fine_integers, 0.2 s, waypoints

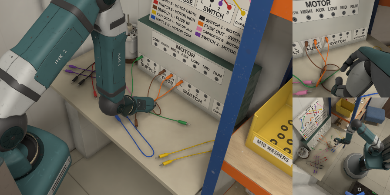R 512 -157 900, 56 33 -76, 36 -92 -14, 8, tips 18 30 106, 18 64 108, 6 43 74. Base. Camera -258 -393 1717, 69 19 -70, 27 -96 1
51245,-15710,90009,-26921,-4325,-9467,807,1753,3045,10627,1771,6376,10785,640,4327,7405,0,0,0

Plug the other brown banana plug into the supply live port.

46911,-17878,87522,-28055,-5786,-9224,837,1713,2975,10606,1759,6370,10832,638,4337,7425,-3,0,-2
